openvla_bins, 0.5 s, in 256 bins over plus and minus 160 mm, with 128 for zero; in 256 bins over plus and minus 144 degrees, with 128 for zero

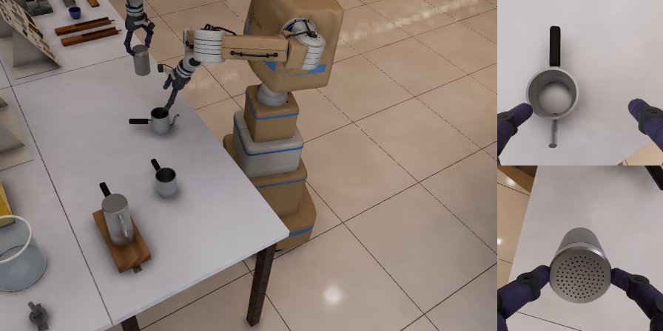R -410 -442 1668, -7 67 74, -63 54 -55, 53, tips 0 -35 146, 0 35 146. L -307 -254 1639, -54 50 68, -9 -83 54, 92, tips 0 55 146, 0 -54 147. Base. Camera 1965, 7 -67 -74

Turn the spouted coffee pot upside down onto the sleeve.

128 128 128 128 128 128 76 128 128 128 128 128 128 122 157 122 121 134 133 188 128 128 128 128 128 128 128 128 128
